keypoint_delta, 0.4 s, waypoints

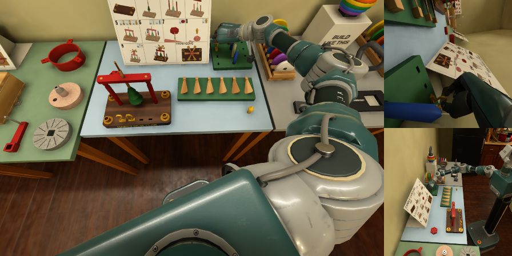R 125 495 684, -22 70 68, -98 -18 -12, 4, tips 15 33 124, 16 61 125, 6 44 73, -10 40 65, -21 39 59. Base. Camera 1379, 0 91 41, 100 0 0

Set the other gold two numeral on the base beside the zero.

R500500500497499499505500501t500504500i500496500m500499501r500500501l500500501 B500500500
